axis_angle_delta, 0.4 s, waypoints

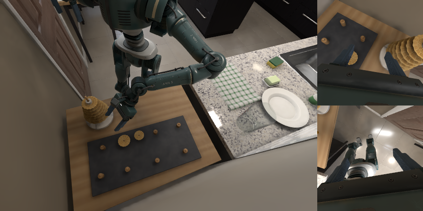R 234 -169 364, 0 0 -100, 0 -100 0, 110. L 514 232 161, 64 -30 -71, -44 -90 -2, 78. Base. Camera 647 490 758, -45 -17 -88, -47 88 7

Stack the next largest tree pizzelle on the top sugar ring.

right position: 0.0 0.0 0.0
left position: 2.9 5.9 -8.6; rotation: -0.17 -0.34 0.93 13.8
base: 0.0 0.0 0.0
